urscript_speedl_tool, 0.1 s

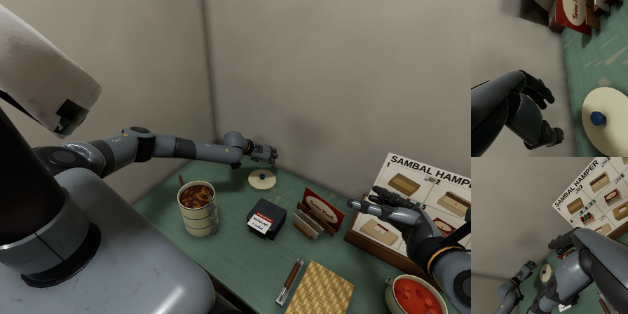R 259 380 305, -63 19 75, 75 41 52, 96, tips 17 -13 122, 29 106 123, 6 107 125, -18 107 121. L 111 692 790, 17 83 54, -98 9 17, 45, tips 17 -16 123, 26 -77 124, 6 -77 124, -15 -78 121. Base. Camera 1627, -2 65 76, 100 3 0

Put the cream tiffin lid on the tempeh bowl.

speedl(in_tool([0.000, 0.000, 0.000, 0.00, 0.00, 0.00]), a=5) # right
rq_move(0) # right
set_thumb([0.000, 0.000, 0.000]) # right
set_index([0.000, 0.000, 0.000]) # right
set_middle([0.000, 0.000, 0.000]) # right
set_ring([0.000, 0.000, 0.000]) # right
speedl(in_tool([0.100, 0.019, 0.144, 0.02, -0.06, -0.01]), a=5) # left
rq_move(138) # left
set_thumb([0.000, 0.000, 0.000]) # left
set_index([0.000, 0.000, 0.000]) # left
set_middle([0.000, 0.000, 0.000]) # left
set_ring([0.000, 0.000, 0.000]) # left
set_base([0.000, 0.000, 0.00])
